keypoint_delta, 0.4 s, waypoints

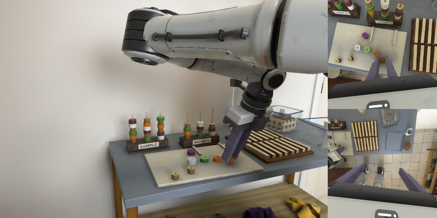R 520 44 651, 0 100 0, 99 0 14, 128. L 191 310 623, -19 94 28, 83 1 55, 22. Base. Camera 343, 0 26 96, 100 1 0

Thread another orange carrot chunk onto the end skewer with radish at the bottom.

R500500500 L492453540498500495512500510
